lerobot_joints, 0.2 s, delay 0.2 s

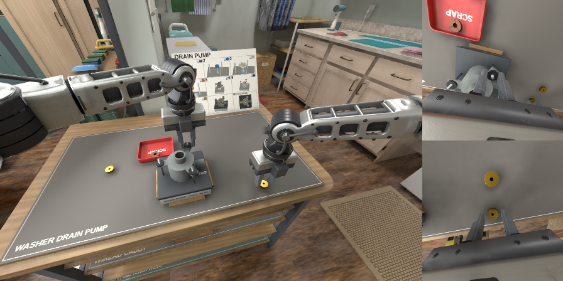R joints 94 56 -113 117 -97 71 -123, 377 -229 39, 0 0 -100, 7 -100 0, 37. L joints 91 7 -93 69 -88 88 -114, 500 -8 122, 0 0 -100, 8 -100 0, 23. Torso joints 366. Base. Camera 122 -15 466, 73 -13 -67, -18 -98 0
{"right_j1.pos": 93.7, "right_j2.pos": 56.0, "right_j3.pos": -113.2, "right_j4.pos": 116.9, "right_j5.pos": -97.3, "right_j6.pos": 71.3, "right_j7.pos": -122.6, "right_grip.pos": 34, "left_j1.pos": 90.6, "left_j2.pos": 6.6, "left_j3.pos": -92.9, "left_j4.pos": 68.5, "left_j5.pos": -88.2, "left_j6.pos": 87.8, "left_j7.pos": -113.8, "left_grip.pos": 21, "t1.pos": 365.6, "forward.pos": 0.0, "left.pos": 0.0, "turn_left.pos": 0.0}

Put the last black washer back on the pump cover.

{"right_j1.pos": 91.8, "right_j2.pos": 55.4, "right_j3.pos": -113.8, "right_j4.pos": 115.9, "right_j5.pos": -99.1, "right_j6.pos": 69.6, "right_j7.pos": -122.4, "right_grip.pos": 34, "left_j1.pos": 90.2, "left_j2.pos": 6.5, "left_j3.pos": -93.1, "left_j4.pos": 68.5, "left_j5.pos": -88.5, "left_j6.pos": 87.4, "left_j7.pos": -113.8, "left_grip.pos": 16, "t1.pos": 365.7, "forward.pos": -0.2, "left.pos": 0.0, "turn_left.pos": 0.0}
